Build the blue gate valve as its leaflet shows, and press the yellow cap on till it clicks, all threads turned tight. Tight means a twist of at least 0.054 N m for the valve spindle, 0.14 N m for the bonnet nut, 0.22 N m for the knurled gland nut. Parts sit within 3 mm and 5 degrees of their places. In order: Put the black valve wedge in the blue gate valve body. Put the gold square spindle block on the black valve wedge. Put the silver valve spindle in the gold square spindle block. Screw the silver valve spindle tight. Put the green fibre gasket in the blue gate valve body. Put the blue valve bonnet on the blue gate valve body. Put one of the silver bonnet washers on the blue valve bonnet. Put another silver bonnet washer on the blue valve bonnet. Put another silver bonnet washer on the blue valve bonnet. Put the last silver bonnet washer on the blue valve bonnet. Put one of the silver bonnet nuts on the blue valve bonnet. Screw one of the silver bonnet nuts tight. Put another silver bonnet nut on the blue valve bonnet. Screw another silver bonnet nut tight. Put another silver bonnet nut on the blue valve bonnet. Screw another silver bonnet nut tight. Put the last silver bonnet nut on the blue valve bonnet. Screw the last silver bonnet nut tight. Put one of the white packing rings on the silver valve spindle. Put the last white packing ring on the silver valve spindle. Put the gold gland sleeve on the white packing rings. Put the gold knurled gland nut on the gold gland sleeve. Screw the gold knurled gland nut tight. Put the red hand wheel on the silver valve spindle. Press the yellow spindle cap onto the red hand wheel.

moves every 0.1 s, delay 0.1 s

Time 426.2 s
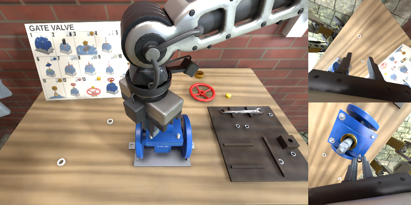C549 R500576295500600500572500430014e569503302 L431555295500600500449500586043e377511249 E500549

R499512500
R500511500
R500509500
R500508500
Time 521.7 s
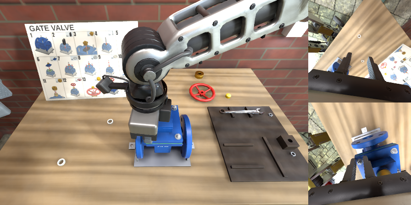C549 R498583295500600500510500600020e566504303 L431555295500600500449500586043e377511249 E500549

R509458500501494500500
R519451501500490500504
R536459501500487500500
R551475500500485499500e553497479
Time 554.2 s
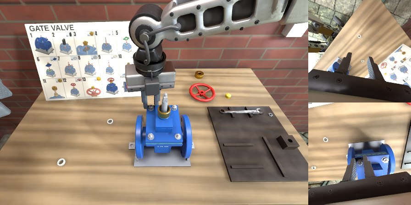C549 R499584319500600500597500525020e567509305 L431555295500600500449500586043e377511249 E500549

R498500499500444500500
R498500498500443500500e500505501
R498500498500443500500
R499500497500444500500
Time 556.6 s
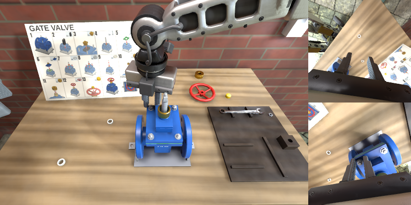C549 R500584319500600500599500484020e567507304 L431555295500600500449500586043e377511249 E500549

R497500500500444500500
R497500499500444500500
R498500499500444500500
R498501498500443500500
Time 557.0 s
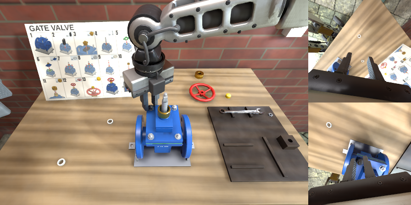C549 R498584319500600500585500553020e567512305 L431555295500600500449500586043e377511249 E500549

R499500498500443500500e501505501
R500500497500444500500
R500500497500448500487
R500500498500467500500
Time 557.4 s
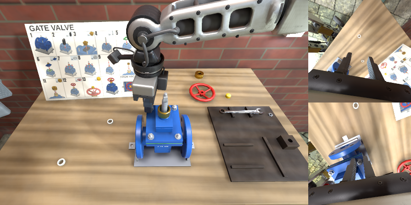C549 R498584318500600500507500600020e568514306 L431555295500600500449500586043e377511249 E500549

R500500500500487500500
hold
hold
hold
R500500501500524500500
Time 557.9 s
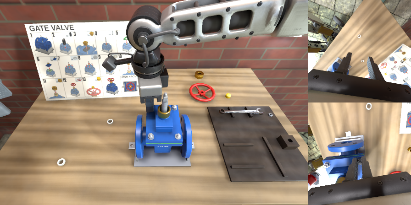C549 R498584318500600500487500599012e568516306 L431555295500600500449500586043e377511249 E500549

R500500502500547500500
R500500503500556500500e498491498
R501500503500556500500
R501500503500556500500
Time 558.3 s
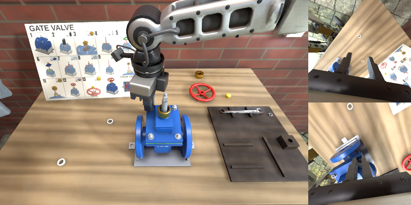C549 R498584318500600500540500592012e567514306 L431555295500600500449500586043e376511249 E500549

R502500502500556500500
R502500502500557500500
R503500502500557500500
R503500501501556500500e499488497
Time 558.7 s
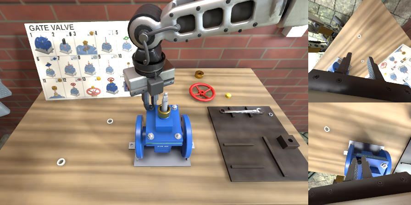C549 R499584319500600500595500531012e567511305 L431555295500600500449500586043e377511249 E500549

R503500501501552500500
R502500501500533500500
R501500501500509500510
R500500501500479500508
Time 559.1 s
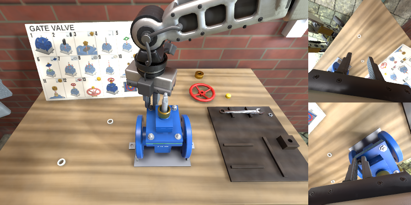C549 R500584319500600500594500466012e567507304 L431555295500600500449500586043e377511249 E500549

R499500501500455500500
R497500500500445500500
R497500500500444500500
R498500499501444500500
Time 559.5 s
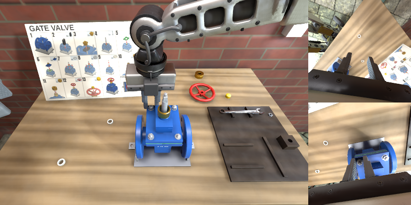C549 R499584319500600500600500504020e567510305 L431555295500600500449500586043e376511249 E500549

R498500498500443500500e500505501
R498500498500443500500
R498500498500444500500
R499500497500444500500
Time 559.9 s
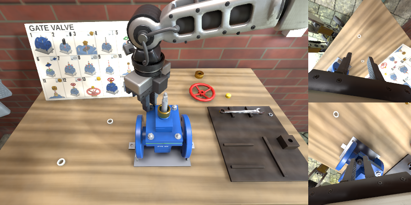C549 R498584319500600500555500583020e567513305 L431555295500600500449500586043e377511249 E500549

R500500497500447500487
R500500499500467500500
R500501500500488500500
R500501500
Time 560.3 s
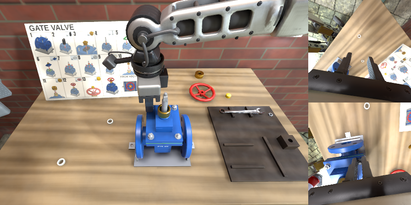C549 R498584318500600500491500600012e568516306 L431555295500600500449500586043e377511249 E500549

R500501500500504500500
R500501501500524500500
R500501502500545500500e497493499
R501501503500554500500
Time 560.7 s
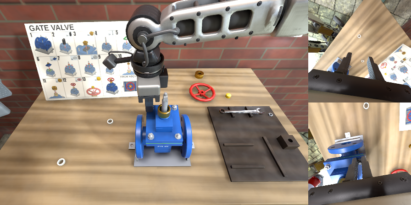C549 R498584318500600500493500600012e568516306 L431555295500600500449500586043e377511249 E500549

R501501503500556500500
R502501502500556500500
R502501502500556500500e498491498
R503501502500557500500
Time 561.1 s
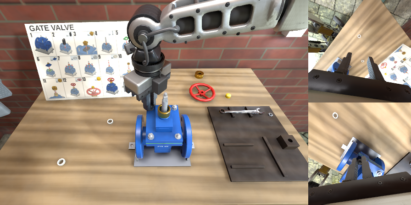C549 R498584319500600500574500567012e567513305 L431555295500600500449500586043e377511249 E500549

R503501501500557500500
R503501501500556499500
R503501500500553499500
R502501500500534500500
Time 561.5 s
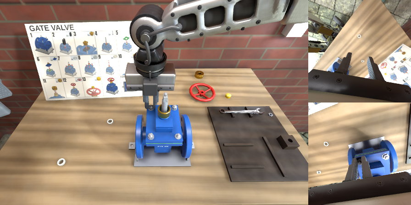C549 R499584319500600500600500501012e567509304 L431555295500600500449500586043e377511249 E500549

R501501500500513500500
hold
hold
R501500501500501500510
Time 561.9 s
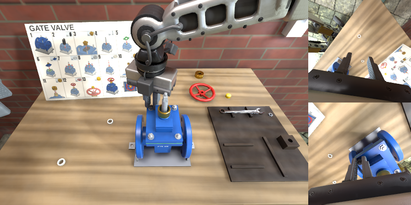C549 R500584319500600500593500463013e567508304 L431555295500600500449500586043e377511249 E500549

R501500501500501500507
R500500500
hold
hold
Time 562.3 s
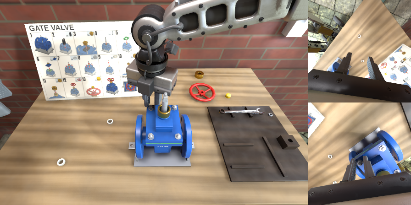C549 R500584319500600500592500462020e567508304 L431555295500600500449500586043e376511249 E500549

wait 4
R499500499
hold
hold
R504490503500499500500
R511481508500496500500
